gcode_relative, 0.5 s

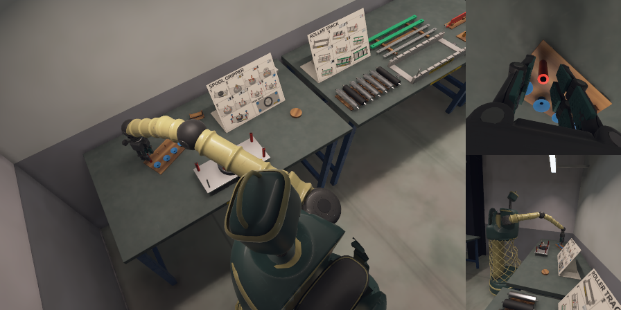R 986 -9 932, 1 0 -100, 54 -84 1, 36. Base. Camera -115 219 2289, 45 -33 -83, -70 -71 -11

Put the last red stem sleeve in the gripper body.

G91 G1 X0.1 Y0.7 Z-3.8 A0.0 B0.0 C0.0 S0.0
